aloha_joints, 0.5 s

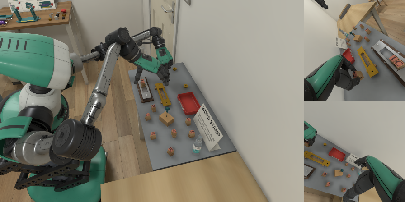R joints 142 24 -80 89 -96 97 -116, 568 -21 275, 0 0 -100, 100 0 0, 96, tips 15 -12 123, 21 106 124, 4 106 125, -13 107 122, -28 104 102. L joints 99 45 -49 69 97 -89 -62, 668 256 99, 18 3 -98, -16 99 0, 7, tips 15 -30 124, 15 -60 126, 7 -45 63, -10 -43 56, -22 -42 50. Torso joints 82. Camera 520 -605 765, 6 69 -72, 99 -10 -1
[1.719, 0.784, -0.850, 1.205, 1.698, -1.562, -1.075, 0.07, 0.015, -0.030, 0.124, 0.015, -0.060, 0.126, 0.007, -0.045, 0.063, -0.010, -0.043, 0.056, -0.022, -0.042, 0.050, 2.485, 0.426, -1.403, 1.553, -1.670, 1.692, -2.029, 1.00, 0.015, -0.012, 0.123, 0.021, 0.106, 0.124, 0.004, 0.106, 0.125, -0.013, 0.107, 0.122, -0.028, 0.104, 0.102, 0.082]

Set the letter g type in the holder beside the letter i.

[1.736, 0.727, -0.832, 1.118, 1.796, -1.779, -1.400, 0.00, 0.016, -0.045, 0.120, 0.018, -0.045, 0.121, 0.007, -0.044, 0.063, -0.010, -0.044, 0.055, -0.021, -0.042, 0.050, 2.486, 0.426, -1.403, 1.552, -1.670, 1.693, -2.029, 1.00, 0.015, -0.012, 0.123, 0.021, 0.106, 0.124, 0.004, 0.106, 0.125, -0.013, 0.107, 0.122, -0.028, 0.104, 0.102, 0.082]
